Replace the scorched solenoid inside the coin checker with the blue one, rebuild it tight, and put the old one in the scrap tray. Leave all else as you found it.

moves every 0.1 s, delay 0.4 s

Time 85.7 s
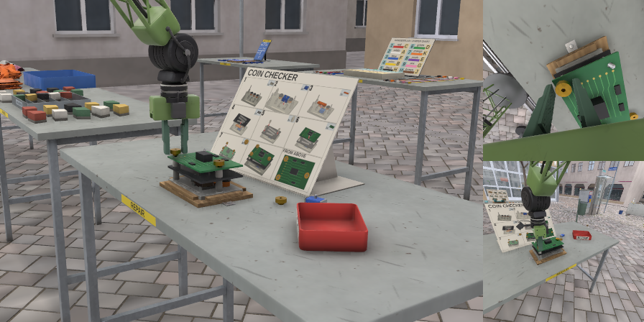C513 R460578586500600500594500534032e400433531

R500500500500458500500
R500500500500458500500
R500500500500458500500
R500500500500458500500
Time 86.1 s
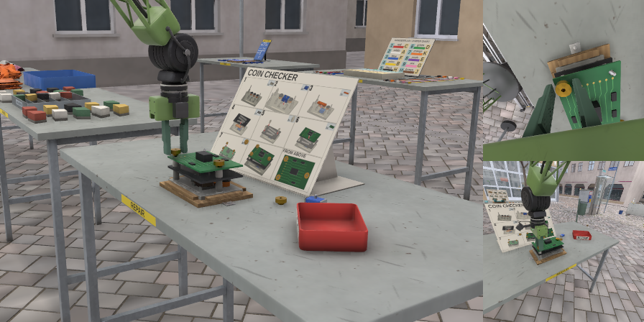C513 R460578586500600500579500562032e400433531

R500499500500458500500
R500499500500458500500
R500499500500458500500
R500499500500458500500
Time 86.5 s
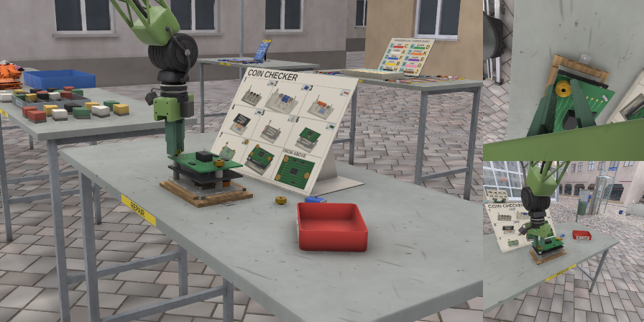C513 R460578586500600500528500596024e400433531

R500499500500458500500
R500499500500458500500
R500499500500458500500
R500499500500458500500
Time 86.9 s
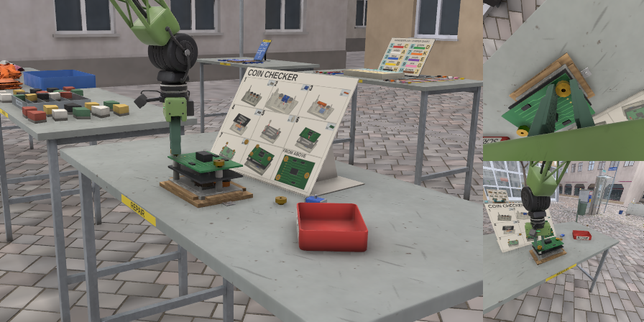C513 R460578586500600500467500594023e400433531

R500499500500458500500
R500499500500458500500
R500499500500458500500
R500499500500458500500
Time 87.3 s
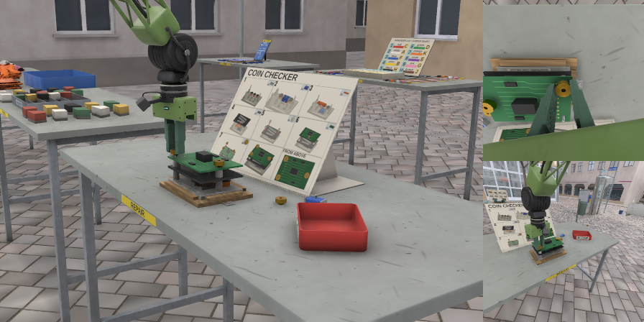C513 R460578586500600500418500558023e400433531

R500499500500458500500
R500499500500458500500
R500499500500458500500
R499499500500458500500
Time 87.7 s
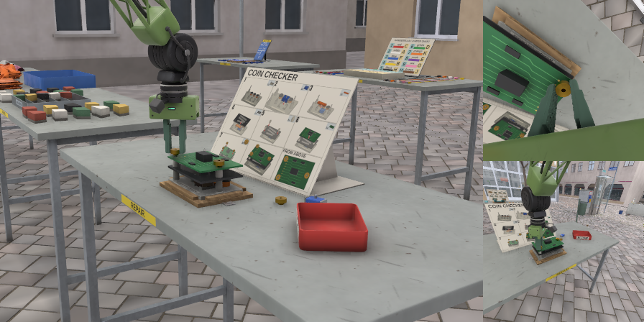C513 R460578586500600500400500500023e400433531

R500499500500458500500
R500499500500461500500
R500498500500475500500
R500497500
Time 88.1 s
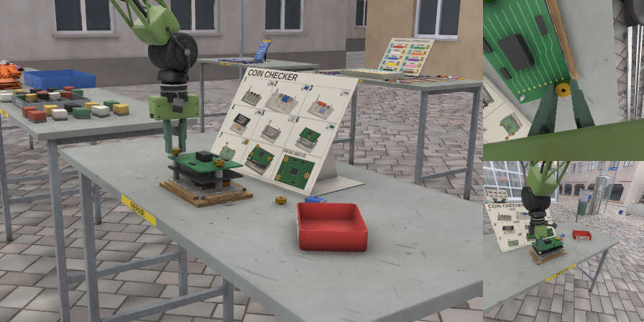C513 R460577586500600500419500442023e400432531

hold
hold
hold
R500496500500508500500
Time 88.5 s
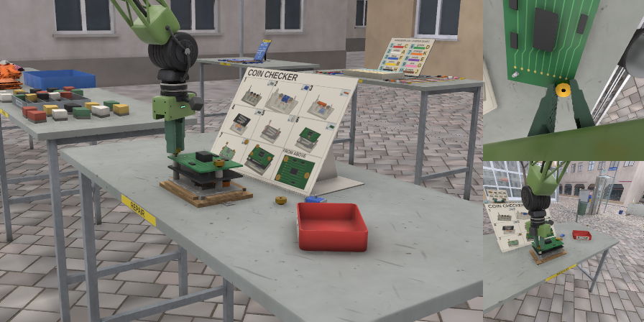C513 R460577586500600500453500412023e399432531

R501491498500517500500
R509483490500526500500
R519479480500534500500
R528484469500537500500
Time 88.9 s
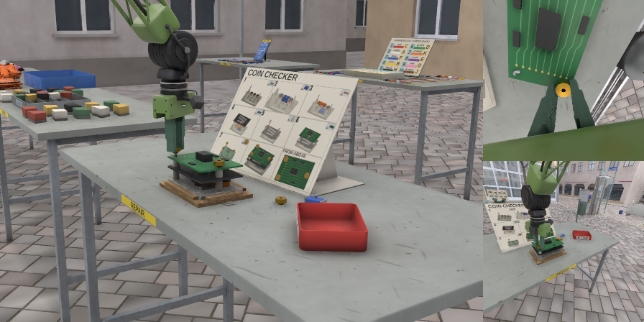C513 R460576586500600500449500414023e399432530

R534493463500538500500
R538501461500538500500
R538505461500538500500
R537509461499538500500
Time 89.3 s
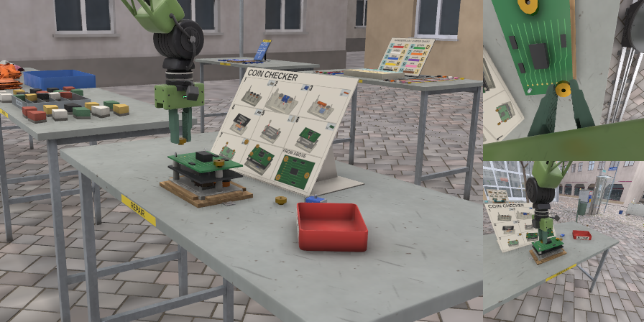C513 R467569578500600500416500446023e400429523

R536511460499538500500
R536514461500537500500
R536516462500537500500
R535520463500538500500
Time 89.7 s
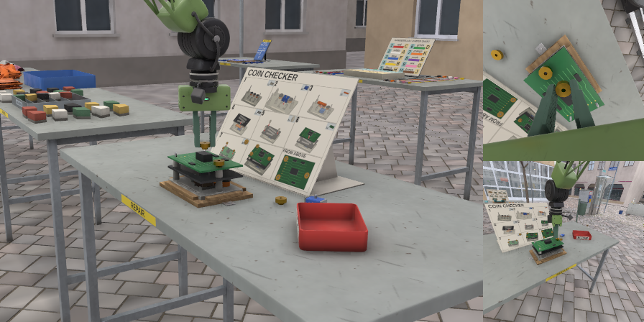C513 R483570561500600500400500499023e410431514

R533524464499538499500
R531528466499538499500
R528533471500538500500
R521535478500538500500
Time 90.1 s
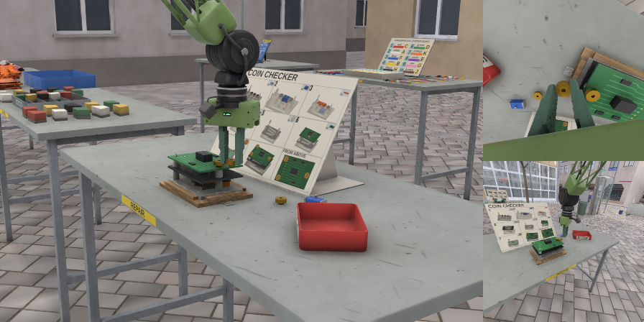C513 R498577544499600500415499552023e421437507

R513533487500536499500
R505522495500530499500
R501512498500522500500
R500505500500512500500
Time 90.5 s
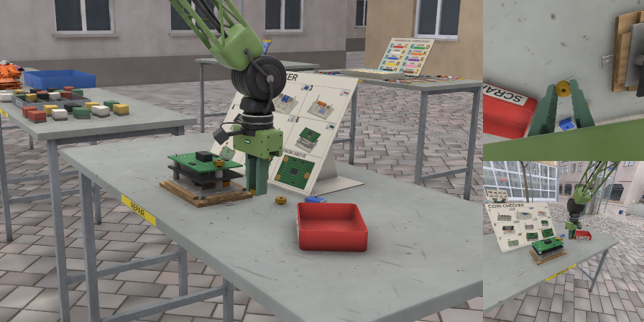C513 R509591532499600500456500590023e434446502

R500503500
hold
R499500500
hold
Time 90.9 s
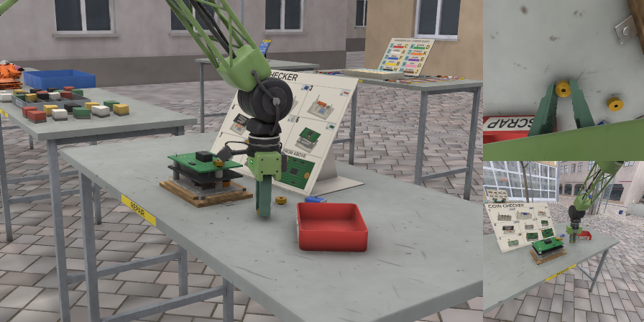C513 R511598530500600500488500599023e437450502

hold
R500500500500500500513
hold
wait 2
R500499500500509500500
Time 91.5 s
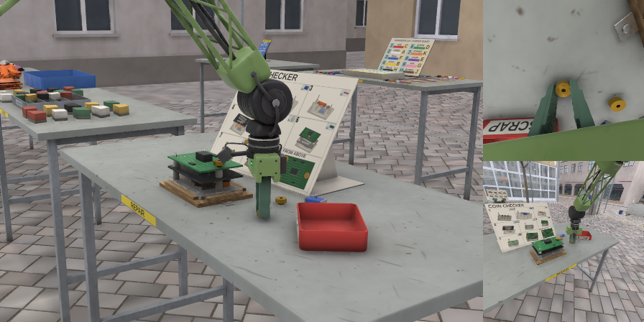C513 R511598530500600500488500599023e437450502

R500496500500523500500
R500491500500534500500
R500487500500538500500
R498482503500538500500
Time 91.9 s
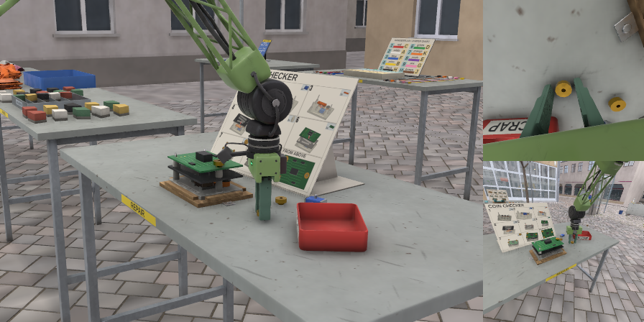C513 R511598530500600500489500599036e437450502

R495477507500538500500
R489474514500538500500
R484474521500538500500
R481475525500538500500
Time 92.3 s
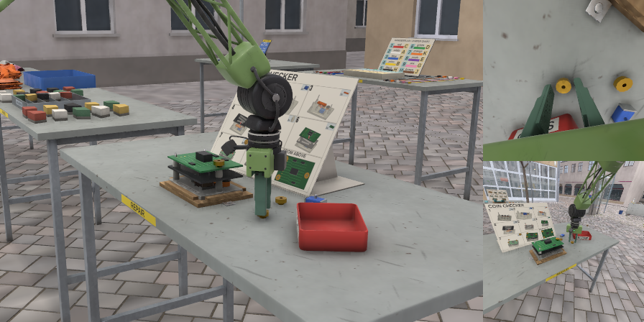C513 R510594530500600500538500593036e435447501

R479478526500537500500
R478480527500536500500
R478483529500536501500
R478485529500536501500
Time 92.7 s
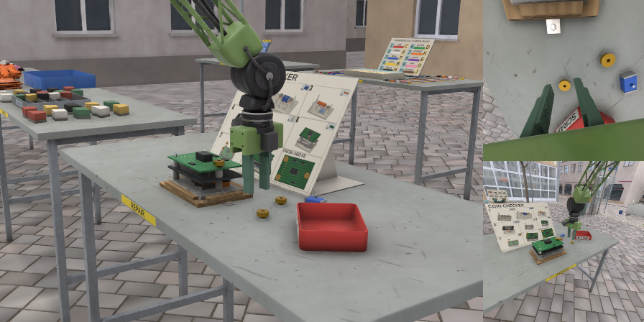C513 R505583537500600500581500558036e427440504

R477488529500536500500
R478492527500537500500
R482501523500537500500
R488508516500538500500
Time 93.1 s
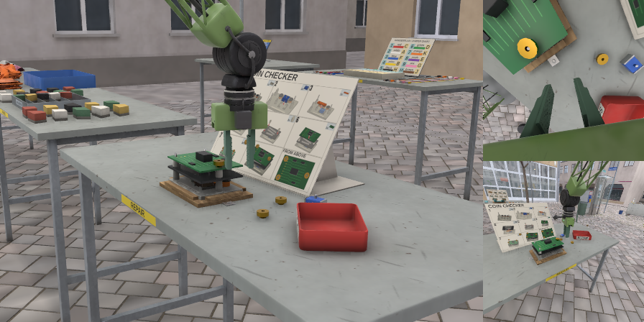C513 R496575549500600500600500509036e418435510

R494513509500538500500
R498515502500534500500
R500512500500520500500
R500507500
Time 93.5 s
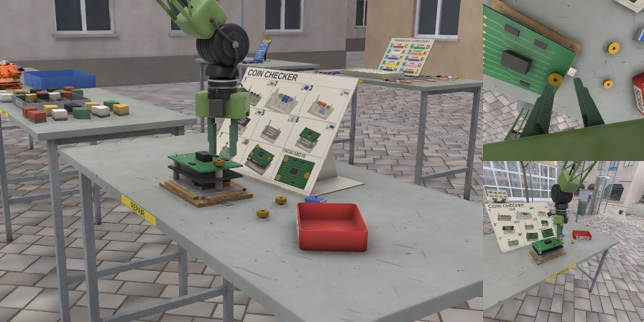C513 R488573560500600500590500456036e414434515

hold
hold
hold
hold
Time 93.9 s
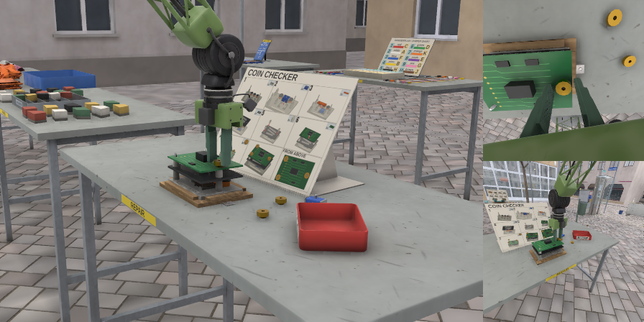C513 R487578561500600500566500425036e415436517

R500500500500500500477
hold
hold
hold
hold
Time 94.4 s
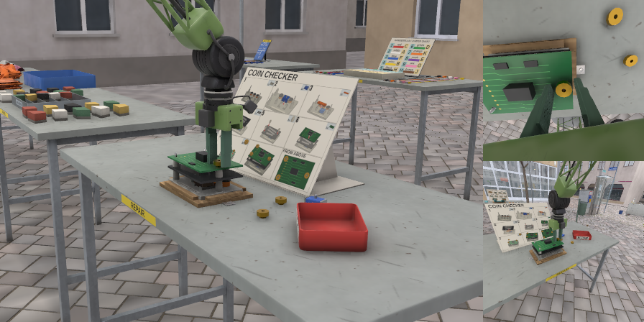C513 R487579561500600500566500425036e415436517

hold
R500500500500499500500
R500500500500488500500
R500500500500471500500
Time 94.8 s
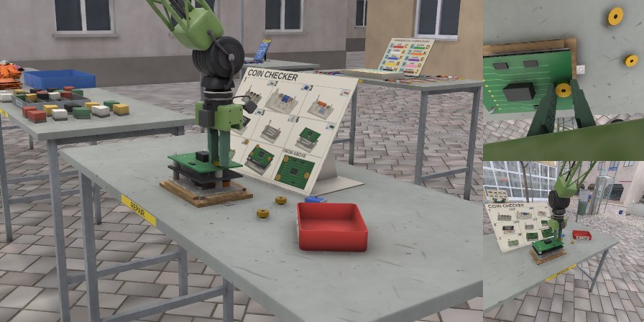C513 R487579561500600500566500425024e415436517

R500500500500461500500
R500500500500459500500
R500499500500459500500
R500499500500458500500
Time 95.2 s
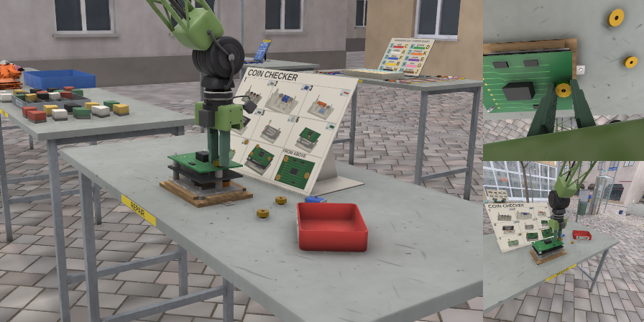C513 R487579561500600500575500434024e415436517

R500499500500458501500
R500499500500459501500
R500499500500459500500
R500500500500459500500
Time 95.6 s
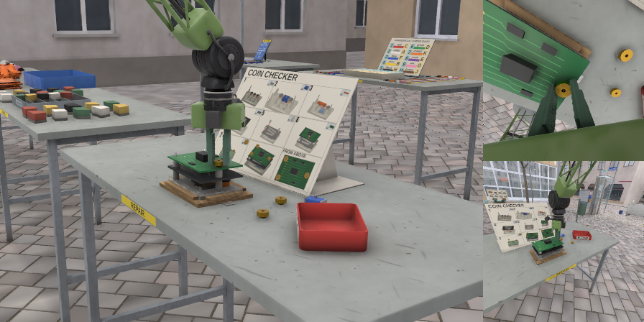C513 R487579561500600500599500488023e415436517

R500500500500459500500
R500499500500459500500
R500499500500459501500
R500499500500458501500
